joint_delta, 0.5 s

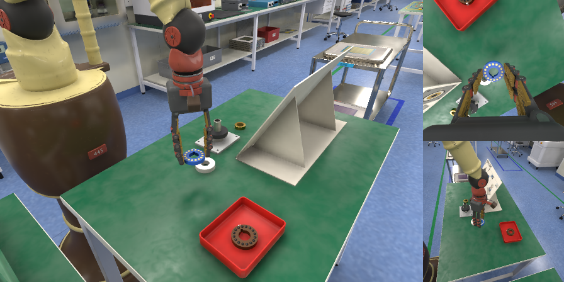R joints -10 28 11 114 0 27 -132, 532 88 106, 0 0 -100, -62 -79 1, 54. Torso joints 260. Camera 908 -298 486, -53 65 -55, 78 62 -3

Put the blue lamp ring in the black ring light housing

R381480501517507502402489
